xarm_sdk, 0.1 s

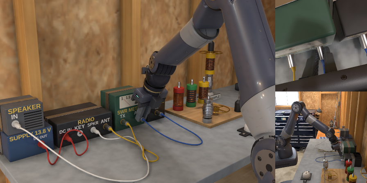R 540 -281 898, 42 -16 -89, -35 -94 0, 14. Camera 42 581 1256, 49 -83 -26, -86 -51 0
arm.set_servo_cartesian([539.8, -280.9, 897.7, -179.9, -26.8, -20.6])
arm.set_gripper_position(109)

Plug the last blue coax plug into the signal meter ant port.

arm.set_servo_cartesian([548.4, -283.6, 898.3, -179.9, -27.7, -20.4])
arm.set_gripper_position(0)
